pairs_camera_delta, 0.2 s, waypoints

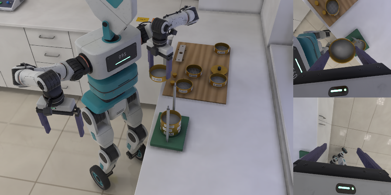R -322 133 1211, 3 74 68, -99 -9 13, 128. L 65 -130 1535, 3 72 69, 72 47 -52, 104. Base. Camera 1265, -3 -73 -68

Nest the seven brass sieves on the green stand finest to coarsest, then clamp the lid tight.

R: position x=+0 y=+0 z=+0 rotation rx=+0.1 ry=+0.0 rz=+0.0 | L: position x=+12 y=+26 z=-51 rotation rx=-0.4 ry=+0.0 rz=+0.0 grip=-11
